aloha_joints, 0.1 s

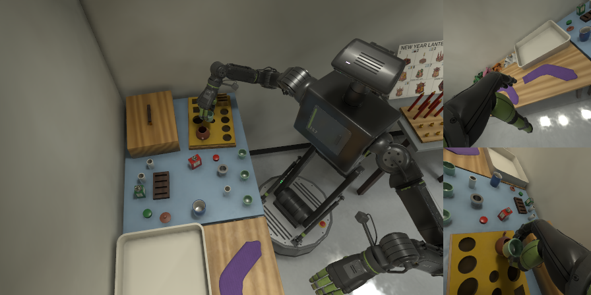R joints -29 41 55 117 75 -85 -31, 286 -488 165, 2 -1 -100, 95 31 1, 37, tips 14 20 124, 23 72 125, 7 72 125, -10 42 56, -22 42 51. L joints 47 69 -16 117 78 -91 17, 435 337 344, -1 1 -100, -96 29 1, 96, tips 15 12 123, 21 -106 124, 4 -106 125, -13 -107 122, -28 -104 102. Torso joints 461. Base. Camera 773 257 1236, -33 -43 -84, -80 60 0
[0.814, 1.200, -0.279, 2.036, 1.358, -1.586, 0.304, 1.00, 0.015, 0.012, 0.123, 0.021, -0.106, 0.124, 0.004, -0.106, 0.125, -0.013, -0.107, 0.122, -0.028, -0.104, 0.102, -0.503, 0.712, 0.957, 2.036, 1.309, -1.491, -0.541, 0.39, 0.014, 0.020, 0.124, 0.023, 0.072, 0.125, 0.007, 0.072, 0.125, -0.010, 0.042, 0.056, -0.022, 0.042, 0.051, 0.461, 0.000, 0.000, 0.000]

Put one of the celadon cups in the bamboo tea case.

[0.814, 1.200, -0.279, 2.037, 1.357, -1.586, 0.304, 1.00, 0.015, 0.012, 0.123, 0.021, -0.106, 0.124, 0.004, -0.106, 0.125, -0.013, -0.107, 0.122, -0.028, -0.104, 0.102, -0.630, 0.565, 1.124, 2.095, 1.371, -1.546, -0.671, 0.23, 0.015, 0.035, 0.121, 0.022, 0.064, 0.123, 0.006, 0.065, 0.123, -0.010, 0.042, 0.056, -0.021, 0.041, 0.051, 0.461, 0.000, 0.000, 0.000]
